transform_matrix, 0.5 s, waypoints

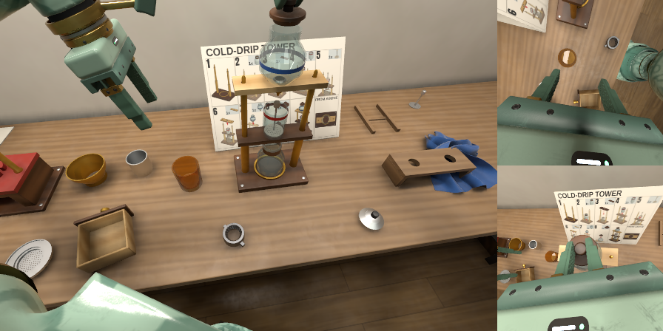R 559 110 1231, 47 46 -75, 69 -72 0, 20. L 394 307 1093, 11 -22 -97, -87 -49 1, 68. Base. Camera 153 26 1330, 59 22 -78, 35 -94 0
right matrix: 0.546 0.692 0.473 0.559 0.519 -0.722 0.457 0.110 0.658 -0.004 -0.753 1.231; gripper: 0.020
left matrix: 0.476 -0.873 0.108 0.394 -0.845 -0.488 -0.219 0.307 0.244 0.013 -0.970 1.093; gripper: 0.068
base: 0.000 0.000 0.000

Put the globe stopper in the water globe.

right matrix: 0.545 0.694 0.470 0.559 0.521 -0.720 0.459 0.110 0.657 -0.005 -0.754 1.219; gripper: 0.000
left matrix: 0.479 -0.871 0.105 0.394 -0.847 -0.490 -0.204 0.307 0.230 0.008 -0.973 1.093
